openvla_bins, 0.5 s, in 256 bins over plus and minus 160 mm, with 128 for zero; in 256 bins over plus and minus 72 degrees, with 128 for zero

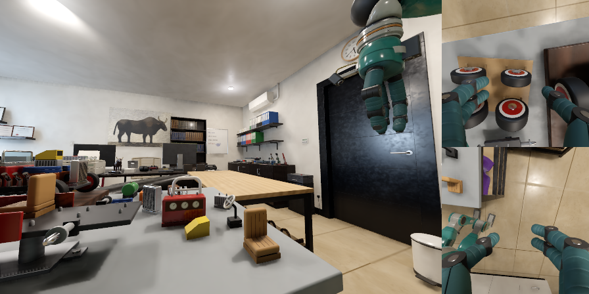R 297 -44 268, 0 100 -7, 87 3 49, 48, tips 0 -33 145, 12 32 147, -12 32 147. L -722 52 135, 0 100 -7, -13 7 99, 81, tips 0 49 145, 12 -48 147, -12 -49 147. Base. Camera 154, 0 -100 7

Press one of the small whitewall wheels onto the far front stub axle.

128 128 128 128 128 128 97 128 128 128 128 128 128 128 128 128 127 137 127 128 128 128 164 128 128 128 128 128 128 128 128 128 128 128 128
